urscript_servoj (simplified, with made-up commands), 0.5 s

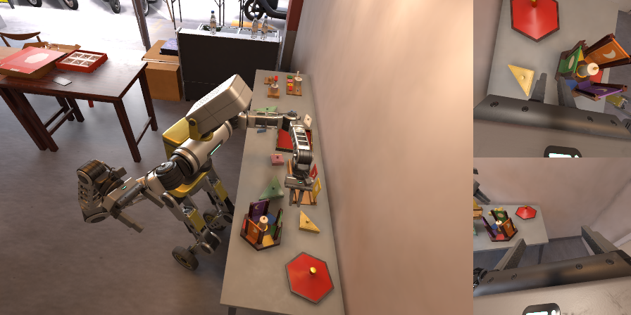R joints 117 129 -40 125 -56 91 -20, 178 -427 403, 90 8 -43, 26 -89 37, 110. L joints 91 30 -81 93 -86 70 -6, 504 19 169, 19 -45 -87, -93 -37 -1, 22. Torso joints 358. Base. Camera 575 -647 1071, -33 61 -72, 85 52 4
right: servoj([2.0433, 2.2497, -0.6900, 2.1849, -0.9745, 1.5928, -0.3409])
right: rq_move(0)
left: servoj([1.5941, 0.5317, -1.4105, 1.6182, -1.4971, 1.2293, -0.1095])
left: rq_move(203)
set_torso([0.358])
set_base([0.000, 0.000, 0.0000])

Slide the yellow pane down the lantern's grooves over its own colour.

left: servoj([1.5446, 0.7693, -1.3719, 1.6026, -1.4592, 1.2465, -0.3081])
left: rq_move(186)
set_base([0.000, 0.000, 0.0002])
